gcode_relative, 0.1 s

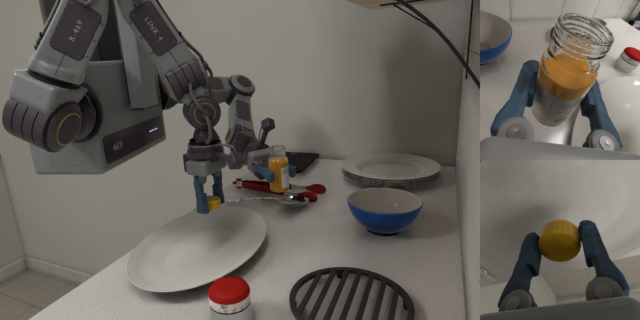R 264 -88 112, 0 0 -100, -30 -95 0, 37. L 384 50 126, 62 -77 -18, -78 -63 0, 39. Base. Camera 499 -744 382, -24 93 -26, 97 23 -8

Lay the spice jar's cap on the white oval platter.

T1 G91 G1 X-4.3 Y-0.8 Z-17.7 A0.0 B0.0 C0.0 S27.9
T2 G91 G1 X-2.0 Y23.9 Z-0.1 A0.0 B0.1 C4.2 S0.6
